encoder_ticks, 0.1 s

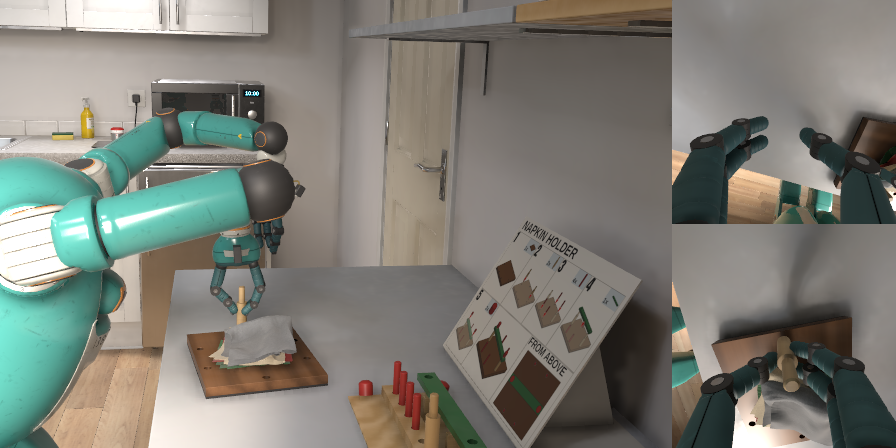R joints 131 32 -85 107 98 -80 103, 392 74 75, 6 1 -100, 100 -1 6, 7, tips 0 -12 144, 12 14 146, -12 9 145. L joints 128 90 -88 112 -72 89 -26, 471 290 144, -1 0 -100, 26 -97 0, 34, tips 0 26 146, 12 -25 147, -12 -25 146. Torso joints 357. Base. Camera 295 -1336 559, 19 96 -22, 98 -19 3
3537,2410,1082,3262,3162,1141,3216,7,0,-12,144,12,14,146,-12,9,145,3509,3069,1045,3322,1227,3060,1754,34,0,26,146,12,-25,147,-12,-25,146,357,0,0,2048

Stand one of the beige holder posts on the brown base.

3533,2409,1079,3261,3158,1143,3216,0,0,18,124,12,-15,130,-12,-15,131,3509,3069,1045,3322,1227,3060,1754,34,0,26,145,12,-25,147,-12,-25,146,357,0,0,2048
